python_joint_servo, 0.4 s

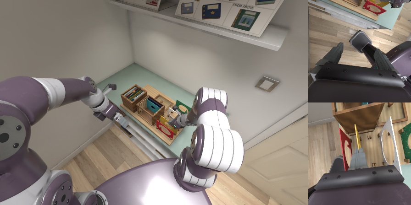R joints 34 2 84 80 97 30 24, 391 -275 954, 50 27 -82, 49 -87 1, 1. L joints -17 12 -6 123 20 50 131, 356 35 1211, -3 -26 -96, -80 -58 19, 94. Torso joints 837. Base. Camera 14 -26 1707, 60 -21 -77, -33 -95 0
right.servo_j([0.586, 0.035, 1.474, 1.395, 1.690, 0.531, 0.414])
right.gripper.move(0.001)
left.servo_j([-0.299, 0.203, -0.097, 2.142, 0.351, 0.876, 2.292])
left.gripper.move(0.094)
torso.move(0.837)
base.move(0.000, 0.000, 0.000)

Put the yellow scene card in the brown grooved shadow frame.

right.servo_j([0.589, -0.096, 1.262, 1.646, 1.530, 0.529, 0.599])
right.gripper.move(0.000)
base.move(0.000, 0.000, 0.001)
